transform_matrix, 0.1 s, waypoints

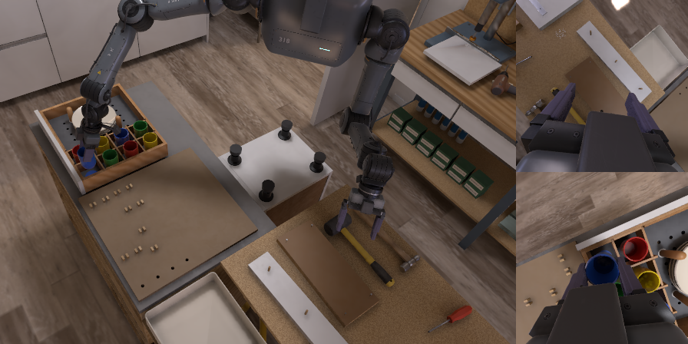R 386 -702 160, 20 -27 -94, -80 -60 0, 55. L 559 280 355, 50 0 -87, 0 -100 0, 94. Camera 1307 22 1443, -63 -5 -78, -22 97 11
right matrix: 0.570 -0.796 0.203 0.386 -0.751 -0.605 -0.266 -0.702 0.335 -0.001 -0.942 0.160; gripper: 0.055
left matrix: 0.866 0.000 0.500 0.559 0.002 -1.000 -0.004 0.280 0.500 0.005 -0.866 0.355; gripper: 0.094

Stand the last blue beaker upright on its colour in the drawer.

right matrix: 0.581 -0.786 0.211 0.386 -0.740 -0.618 -0.266 -0.702 0.340 -0.001 -0.941 0.156; gripper: 0.050
left matrix: 0.866 0.003 0.500 0.559 0.005 -1.000 -0.003 0.280 0.500 0.005 -0.866 0.355
